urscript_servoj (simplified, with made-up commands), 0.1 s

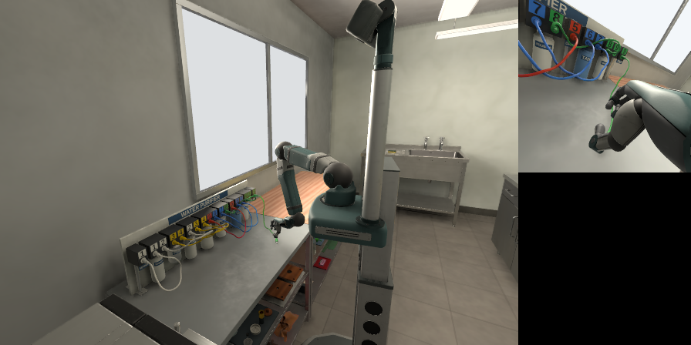R joints 35 73 129 -79 26, 424 -216 71, 46 0 -89, 54 -80 28, 22, tips 17 21 106, 17 72 108, 6 43 74. Torso joints 794. Base. Camera -6 1002 768, 37 -90 -25, -93 -37 -4
servoj([0.6037, 1.2704, 2.2516, -1.3804, 0.4582])
rq_move(197)
set_thumb([0.017, 0.021, 0.106])
set_index([0.017, 0.072, 0.108])
set_middle([0.006, 0.043, 0.074])
set_torso([0.794])
set_base([0.000, 0.000, 0.0000])

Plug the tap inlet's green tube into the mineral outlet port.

servoj([0.5781, 1.2047, 2.2916, -1.3578, 0.1779])
set_index([0.017, 0.073, 0.107])
set_middle([0.006, 0.043, 0.073])
set_base([0.000, 0.000, 0.0004])
